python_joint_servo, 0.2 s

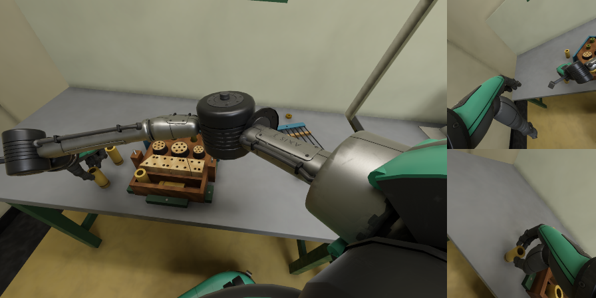R joints 82 -6 -92 69 41 -86 93, 532 134 77, 0 0 -100, 97 -24 0, 23, tips 15 30 124, 24 68 125, 6 68 124, -10 41 58, -21 40 53. L joints 107 85 -62 117 94 -91 24, 410 331 396, 0 0 -100, -99 16 0, 96, tips 15 12 123, 21 -106 124, 4 -106 125, -13 -107 122, -28 -104 102. Torso joints 272. Base. Head -28 43. Camera 114 -39 505, 58 -34 -74, -46 -88 4
right.servo_j([1.436, -0.098, -1.598, 1.207, 0.709, -1.501, 1.615])
right.gripper.move(0.023)
right.move_thumb(0.015, 0.030, 0.124)
right.move_index(0.024, 0.068, 0.125)
right.move_middle(0.006, 0.068, 0.124)
right.move_ring(-0.010, 0.041, 0.058)
right.move_little(-0.021, 0.040, 0.053)
left.servo_j([1.870, 1.477, -1.074, 2.040, 1.647, -1.590, 0.427])
left.gripper.move(0.096)
left.move_thumb(0.015, 0.012, 0.123)
left.move_index(0.021, -0.106, 0.124)
left.move_middle(0.004, -0.106, 0.125)
left.move_ring(-0.013, -0.107, 0.122)
left.move_little(-0.028, -0.104, 0.102)
torso.move(0.272)
base.move(0.000, 0.000, 0.000)
head.move(-0.486, 0.750)

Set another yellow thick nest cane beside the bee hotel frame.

right.servo_j([1.440, -0.096, -1.594, 1.213, 0.712, -1.506, 1.614])
right.gripper.move(0.008)
right.move_thumb(0.016, 0.041, 0.121)
right.move_index(0.023, 0.062, 0.124)
right.move_middle(0.006, 0.062, 0.123)
right.move_ring(-0.010, 0.041, 0.057)
